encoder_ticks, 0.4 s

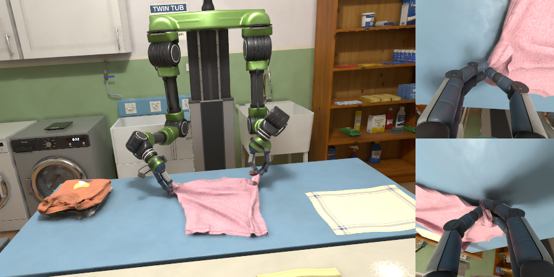R joints 27 -13 115 54 -83 131, 415 -235 892, 5 39 -92, -85 -47 -25, 0, tips 0 -6 146, 12 5 147, -12 6 148. L joints 0 -4 120 43 -109 107, 416 148 932, 0 0 -100, 0 -100 0, 0, tips 0 9 145, 12 -2 146, -12 -4 147. Torso joints 678. Base. Camera 1541 -138 1458, -95 6 -31, 8 99 -6
2359,1900,3355,2665,1105,3535,0,0,-6,146,12,5,147,-12,6,148,2044,1998,3412,2536,809,3271,0,0,9,145,12,-2,146,-12,-4,147,678,0,0,2048

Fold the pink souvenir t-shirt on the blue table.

2347,1906,3352,2662,1105,3523,0,0,23,128,12,-18,135,-12,-19,134,2066,2000,3404,2538,799,3251,1,0,-17,130,12,16,135,-12,18,135,678,0,0,2048
